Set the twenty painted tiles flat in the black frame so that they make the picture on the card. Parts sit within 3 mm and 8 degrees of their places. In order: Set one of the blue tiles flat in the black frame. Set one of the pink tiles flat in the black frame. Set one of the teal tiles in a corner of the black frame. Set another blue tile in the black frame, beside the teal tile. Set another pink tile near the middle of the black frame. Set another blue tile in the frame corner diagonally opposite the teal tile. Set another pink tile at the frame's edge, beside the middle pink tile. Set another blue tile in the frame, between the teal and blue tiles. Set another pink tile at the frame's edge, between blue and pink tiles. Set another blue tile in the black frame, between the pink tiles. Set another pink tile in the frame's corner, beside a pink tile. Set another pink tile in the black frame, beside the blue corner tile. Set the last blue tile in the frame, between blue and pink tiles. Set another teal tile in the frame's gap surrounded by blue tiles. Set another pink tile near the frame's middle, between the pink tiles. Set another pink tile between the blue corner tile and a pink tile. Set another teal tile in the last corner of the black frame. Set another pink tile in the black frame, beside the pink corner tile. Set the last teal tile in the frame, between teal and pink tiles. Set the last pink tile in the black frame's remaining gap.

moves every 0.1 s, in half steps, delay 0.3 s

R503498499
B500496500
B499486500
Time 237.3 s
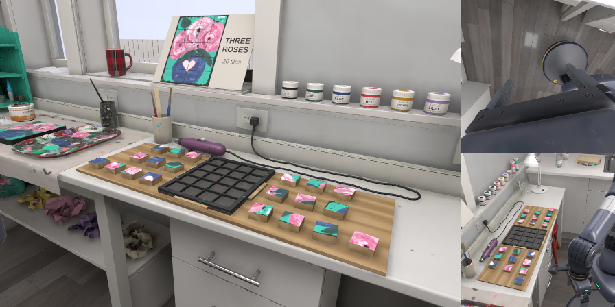C522 R312528420501600500600499499110e360439357

B497473500
B495461500
B495451500
R501500498 B494444500
B494440500
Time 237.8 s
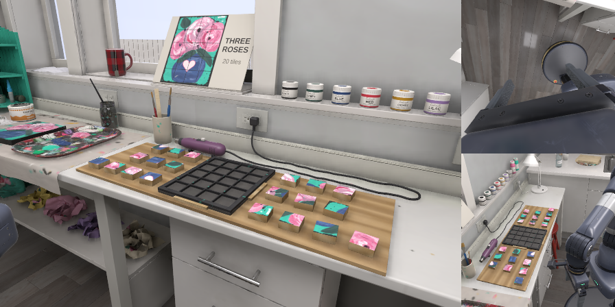C522 R323528419501600499600499499110e371439356

B493439500
B494442500
B494447500
B495455500
B496466500
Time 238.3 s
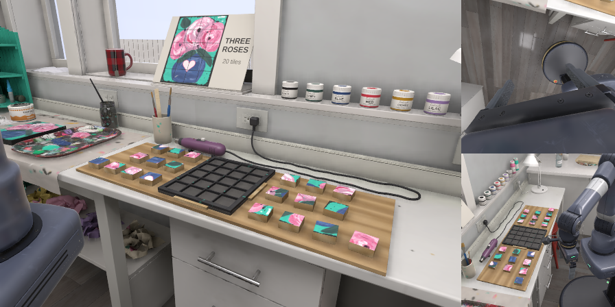C522 R352528416501600499600499499110e396439353

B498478500
B499491500
hold
hold
hold
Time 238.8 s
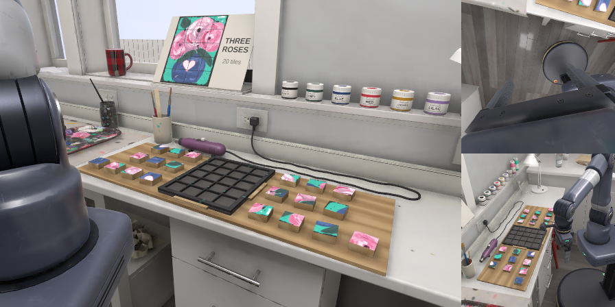C522 R371528413500600500600500499110e419439350

hold
R511516516502504501460
R519538535501510503460
R529560552499514502460
R536576566500518500460
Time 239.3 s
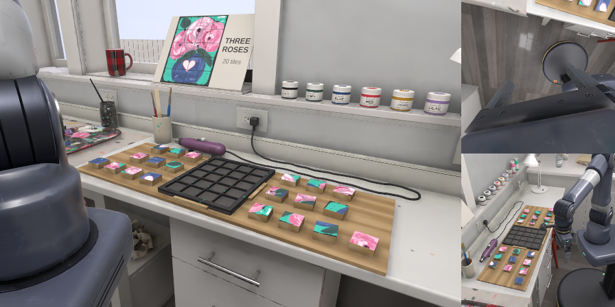C522 R371528414500600500600499498110e418439350

R540582573500520500467
R540582573502518501500
R540582573503518499500
R539582574503520499500
R541584575502520501500
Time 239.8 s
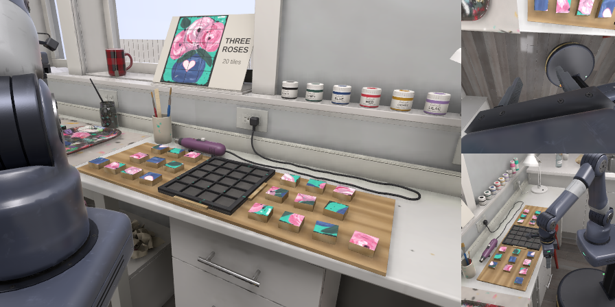C522 R381550432499600499598500481062e414446368

R540582573502520501500
R539582574502520501500
R540580573503520499500
R534570561501516498500
R526556549502512501500
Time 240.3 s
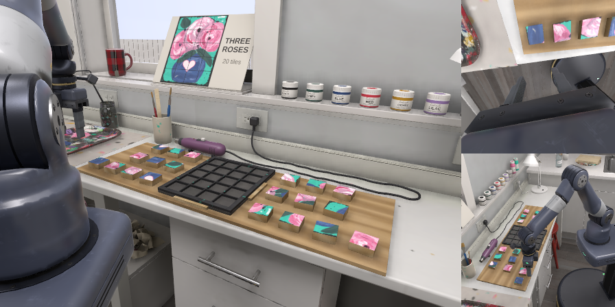C522 R391573452499600499593500463056e412460391

R518534532502508501500
R510516517502506501500
R504504506
hold
hold
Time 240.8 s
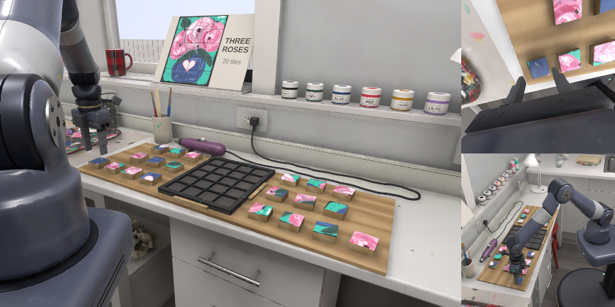C522 R398586464500600499589500454056e414471402

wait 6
R502496496
hold
hold
hold
hold
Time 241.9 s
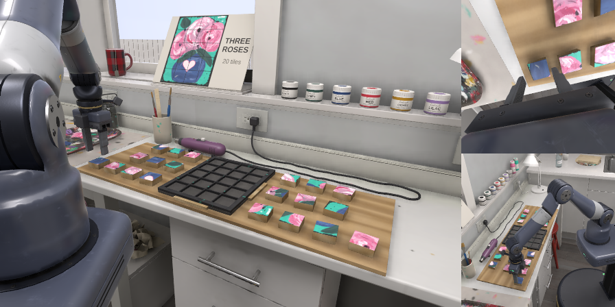C522 R398587464500600500588500453056e414472402

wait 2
R503518497
R506536496
R503538497
R501530498501500498500
R501516498
R501506498500500500460
R503502499500500500460
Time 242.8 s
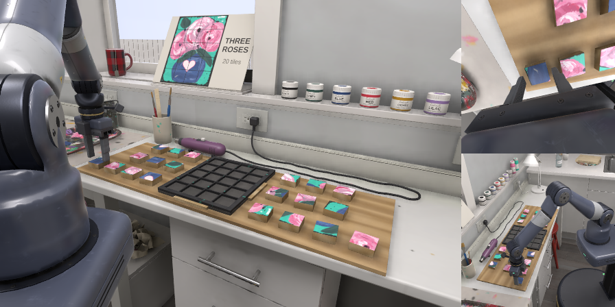C522 R398594464500600500588500453056e413476405

R503500499500500500460
R501498498500500500460
R501496498500500500490
R501498498500500500490
R501494498500500500490
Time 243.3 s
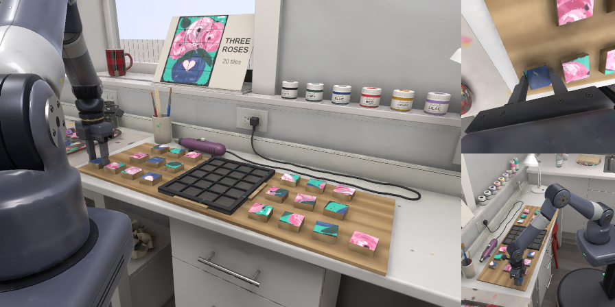C522 R399596464500600500588500453044e413477406

R501478498
R506462496502498501500
R525460483502486501500
R551464470500472500500
R580474453498456499500
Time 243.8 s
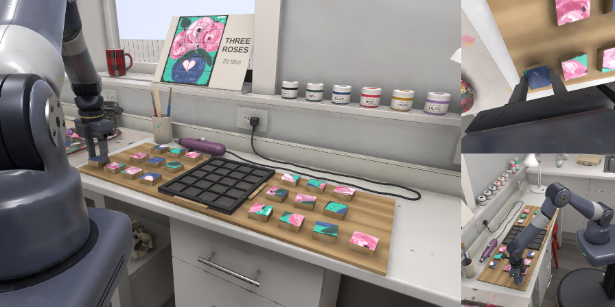C522 R399591464500600500589500454044e414474404

R604484439498444499500
R613490434500438500500
R613494434500436500500
R613498434499438497500
R615500433499438497500
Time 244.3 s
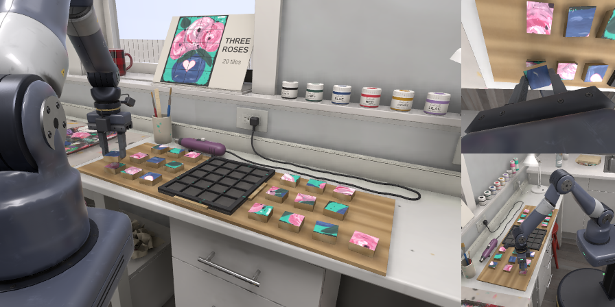C522 R421585450500600500600500496044e426462395

R613502434501436498500
R613502434501436498500
R615504433499436497500
R613506434499438497500
R597508445499446497500
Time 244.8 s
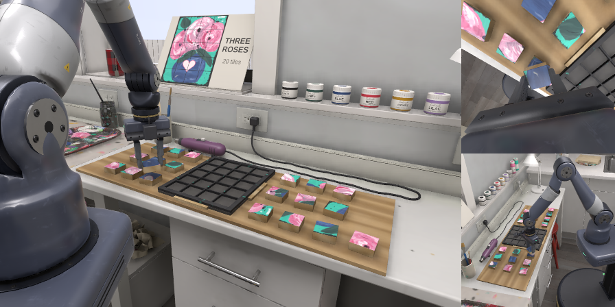C522 R448586434499600501588500548044e439456389

R577508455499456497500
R550506472498472499500
R528502486498486499500
R511506494501494498500
R503510497
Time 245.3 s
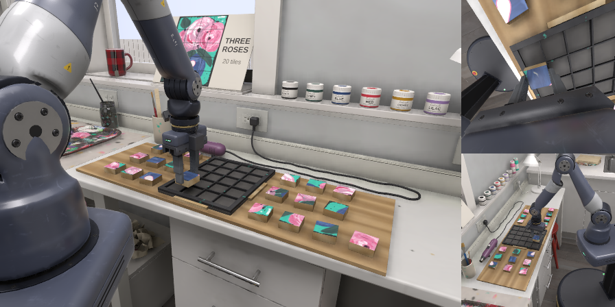C522 R474587419500600500555500584044e455455382

R500508500500500500500
R500502500
hold
hold
hold
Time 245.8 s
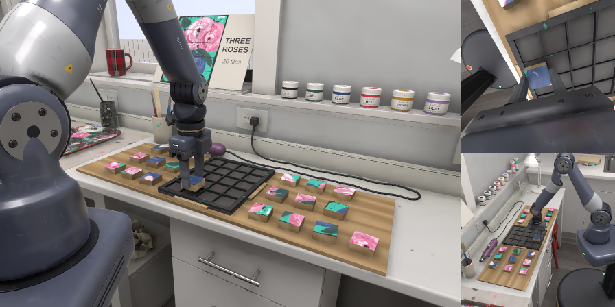C522 R476589418500600500551500586044e457456382

hold
hold
hold
hold
R500500500
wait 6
R496502500
R494506499500498500500
R496508498
R498510499
R498510499
R500510500
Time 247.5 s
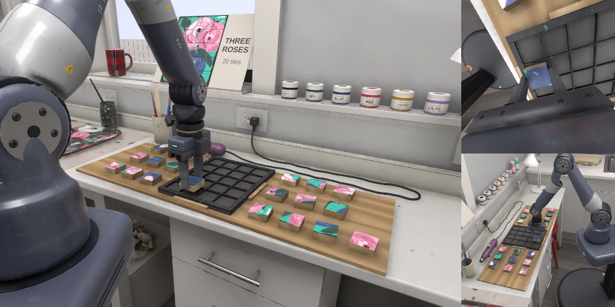C522 R475590418500600500550500586044e457456383

R501510498
R501510498
R500506500
hold
hold
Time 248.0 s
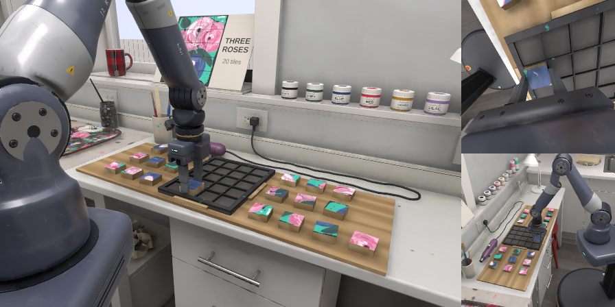C522 R475593418500600500550500586044e458458385

R500500500500500500514
R500500500500500500512
hold
hold
R499490497
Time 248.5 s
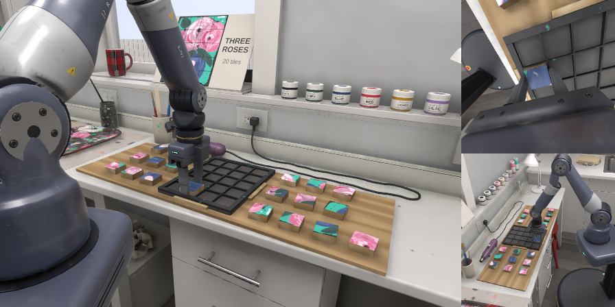C522 R475594418500600500550500586055e459459386

R499476497
R513470490500502500500
R536474479
R565480463500502500500
R590486446500502500500
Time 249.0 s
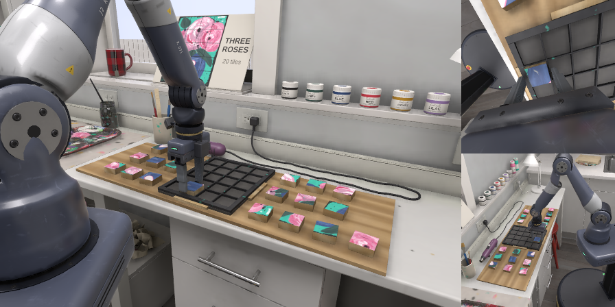C522 R476590417500600500551500586056e458456382

R605492437501504498500
R610496435501504498500
R613498434
R610498435498504499500
R611500433
